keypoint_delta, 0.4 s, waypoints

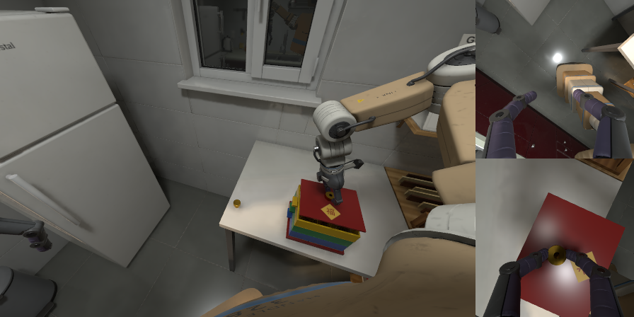R 320 484 337, 34 94 3, 9 0 -100, 22, tips 0 -16 145, 0 23 146. L -380 313 94, 0 100 0, 90 0 44, 59, tips 0 38 146, 0 -38 146. Base. Head -26 43. Camera 1479, 0 68 73, 100 0 0

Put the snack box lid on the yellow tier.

R500501499501501485499501515t500529484i500455473 L500500500504500502496500498t500500500i500500500
